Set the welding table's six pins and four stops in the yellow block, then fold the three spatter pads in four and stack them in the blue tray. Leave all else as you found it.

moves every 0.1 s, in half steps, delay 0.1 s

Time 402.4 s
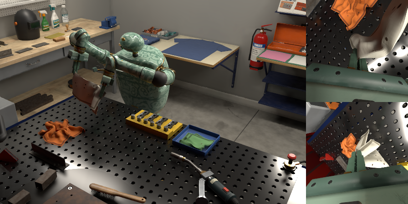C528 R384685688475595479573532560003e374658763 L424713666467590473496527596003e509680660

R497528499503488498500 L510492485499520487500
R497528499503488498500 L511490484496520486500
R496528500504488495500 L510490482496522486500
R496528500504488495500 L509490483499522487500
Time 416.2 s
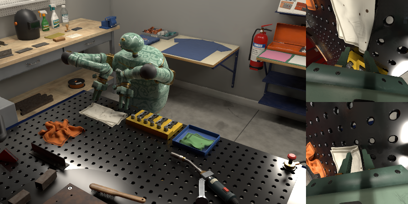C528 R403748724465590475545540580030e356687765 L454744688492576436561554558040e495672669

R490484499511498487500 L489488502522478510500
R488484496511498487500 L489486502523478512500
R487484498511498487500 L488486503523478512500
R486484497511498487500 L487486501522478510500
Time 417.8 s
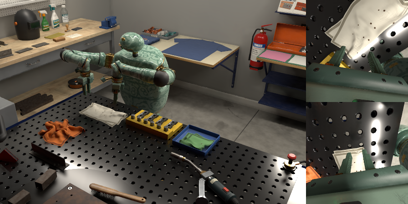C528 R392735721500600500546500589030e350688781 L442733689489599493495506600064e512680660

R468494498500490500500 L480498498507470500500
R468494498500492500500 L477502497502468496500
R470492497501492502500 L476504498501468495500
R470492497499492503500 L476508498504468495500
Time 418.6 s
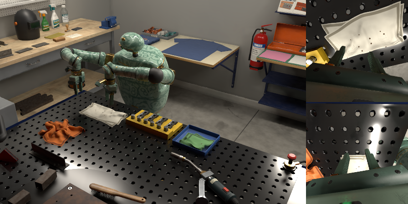C528 R378732720500600500534500594044e349687786 L432734688494600498451499587064e503676663

R468494498500492500500 L476506498502468496500
R470494497501492502500 L478506499502468496500
R473494498499492503500 L479506501502472496500
R480494498498494501500 L484506500502478496500
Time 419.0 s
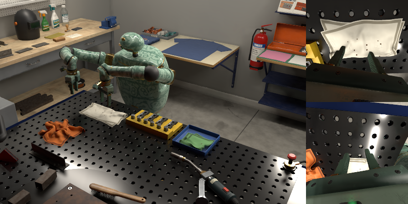C528 R372731719501600500528500596044e349686787 L427736687498600499431499573064e497674667

R486496499500496500500 L487504498501484497500
R491498501 L493502500500490500500
R497498499
hold
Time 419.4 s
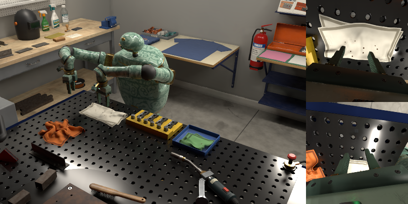C528 R368730718500600500524500597044e349686788 L424737687500600500423500563064e493674668

L501498502500500500500
hold
L500498500500500500460
L507500496500500500460
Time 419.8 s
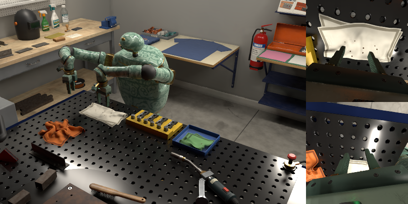C528 R368730718500600500524500597044e349685788 L424737687500600500422500563062e493674668

L514502489500498500460
L523506479500498500476
L531508470500496500500
L539512463500496500500
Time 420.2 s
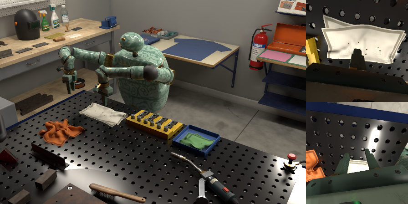C528 R368730718500600500524500597044e349685788 L427738684500600500422500562000e496674667

L544512457500496500500
L545514454500496500500
L547514453499496498500
L547514453499494498500
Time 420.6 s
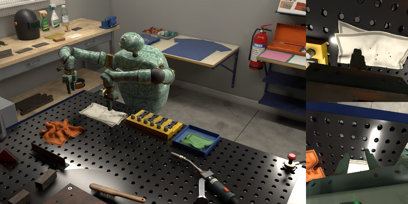C528 R368730718500600500524500597044e349685788 L437741674499600500420500559000e506677662

L548512455500494500500
L544518457500496500500
L542526461500496500500
L532536472
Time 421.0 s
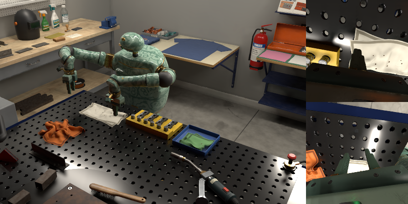C528 R368730718500600500524500597044e349685788 L446745665500600500418500557000e517680659

L521544480
L511542491
L503532498
L501518502
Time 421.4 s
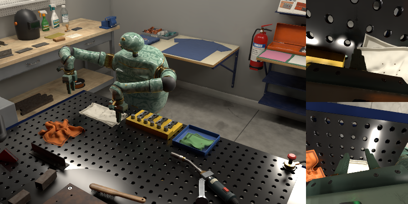C528 R368730718500600500524500597044e349685788 L450754661500600500417500556000e521686657

L501506502
hold
L500498500
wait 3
L501500502
L501502502
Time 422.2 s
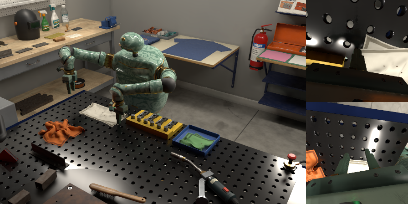C528 R368730718500600500524500597044e349685788 L450756661500600500417500556000e521688657

L501504502
hold
L500502500
L500502500
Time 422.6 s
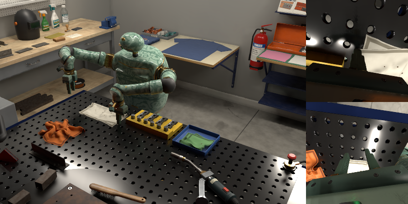C528 R368730718500600500524500597044e349685788 L450757661500600500417500556000e521688657

L501502502
L500502500
L497504495
L495504491
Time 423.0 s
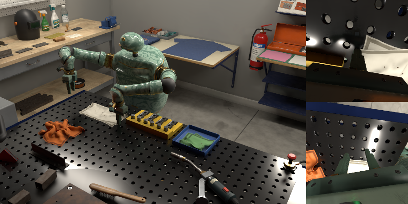C528 R368730718500600500524500597044e349685788 L450757661500600500417500556000e521688657

L494502490
L493502488
L493502488
L493502488
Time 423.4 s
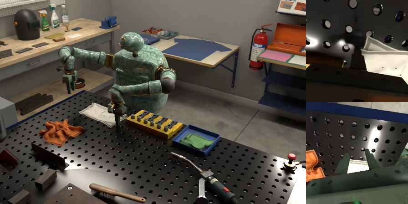C528 R368730718500600500524500597044e349685788 L448757659500600500417500556000e520689657

L493502488
L493502488
L493502488
L493502488
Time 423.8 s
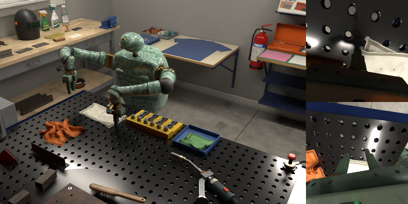C528 R368730718500600500524500597044e349685788 L447757656500600500417500556000e518689656

L495502487
L495502487
L493502488
L494502490
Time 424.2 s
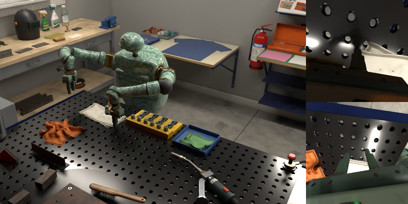C528 R368730718500600500524500597044e349685788 L445757653500600500417500556000e517690656

L497502495
hold
hold
L501490502
L499478503500500500540
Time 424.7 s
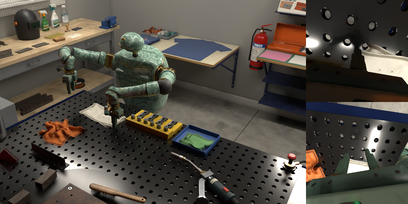C528 R368730718500600500524500597044e349685788 L445757652500600500417500556000e516690656

L494464510500500500540
L489458521499500498540
L479464536499500498533
L470474551
